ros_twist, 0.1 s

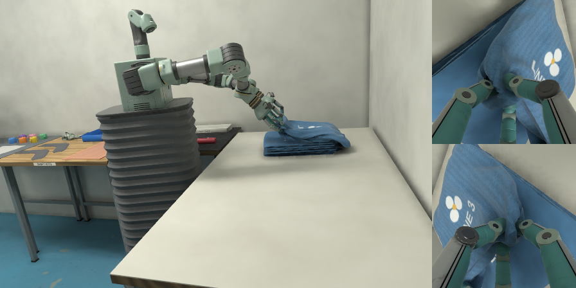R 610 -16 132, 67 -11 -74, -73 12 -67, 7, tips 0 -3 147, 5 13 148, -16 8 142. L 641 155 132, 66 -13 -74, 73 -13 67, 10, tips 0 6 146, -2 -11 146, -22 -4 142. Base. Camera 385 -1410 471, -6 96 -27, 99 3 -12

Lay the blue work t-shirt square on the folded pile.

right_twist: {linear: {x: -0.063, y: 0.010, z: -0.053}, angular: {x: 0.02, y: 0.14, z: -0.07}}
right_gripper: {position: 0.021}
right_thumb: {thumb_x: 0.000, thumb_y: 0.000, thumb_z: 0.000}
right_index: {index_x: 0.000, index_y: 0.000, index_z: 0.000}
right_middle: {middle_x: 0.000, middle_y: 0.000, middle_z: 0.000}
left_twist: {linear: {x: -0.053, y: 0.009, z: -0.056}, angular: {x: 0.02, y: 0.14, z: 0.02}}
left_gripper: {position: 0.017}
left_thumb: {thumb_x: 0.000, thumb_y: 0.000, thumb_z: 0.000}
left_index: {index_x: 0.000, index_y: 0.000, index_z: 0.000}
left_middle: {middle_x: 0.000, middle_y: 0.000, middle_z: 0.000}
cmd_vel: {linear: {x: 0.000, y: 0.000}, angular: {z: 0.00}}
